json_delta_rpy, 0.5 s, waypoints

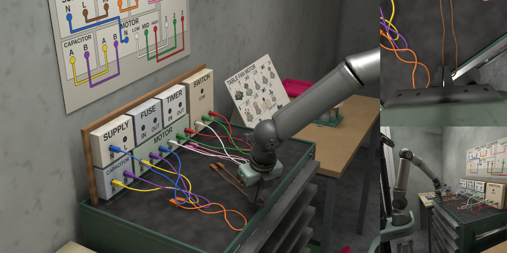R 438 79 998, 22 -14 -97, -53 -85 0, 3. Camera -7 1069 1732, 49 -76 -43, -85 -53 -3

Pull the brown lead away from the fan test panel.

{"arm": {"position": {"x": -27.8, "y": 25.7, "z": -5.2}, "rotation": {"roll": 0.4, "pitch": -0.1, "yaw": -2.1}, "grip": 0.20}}
